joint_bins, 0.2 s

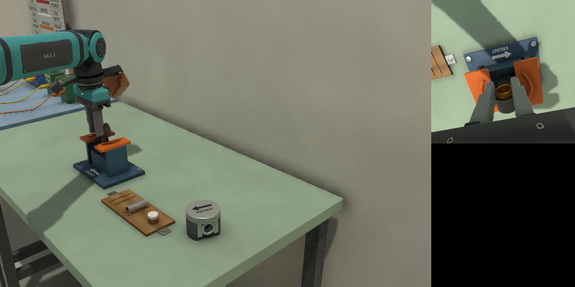R joints -57 8 88 0 84 33, 430 569 133, 1 0 -100, -41 91 0, 24. Camera 403 -574 571, 28 87 -40, 95 -31 -1

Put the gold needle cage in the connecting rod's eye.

128 128 128 128 128 128 80
